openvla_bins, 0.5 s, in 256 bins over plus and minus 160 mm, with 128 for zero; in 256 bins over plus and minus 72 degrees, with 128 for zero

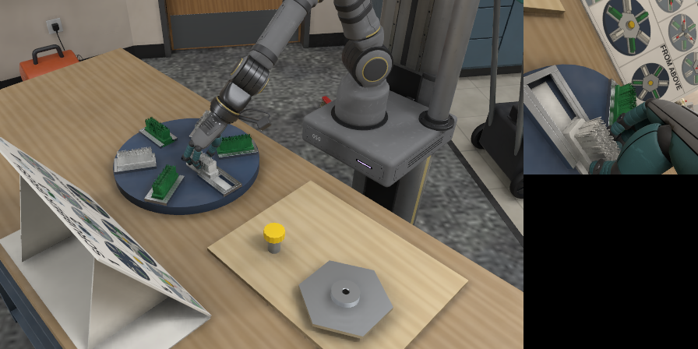R -131 -30 1108, -20 61 76, -74 42 -53, 17, tips 12 23 104, 18 52 105, 2 53 105. Base. Camera 726, 0 -77 -63

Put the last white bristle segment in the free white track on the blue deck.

149 143 110 128 128 128 5 128 128 128 128 128 128 128 128 128 128 128 128
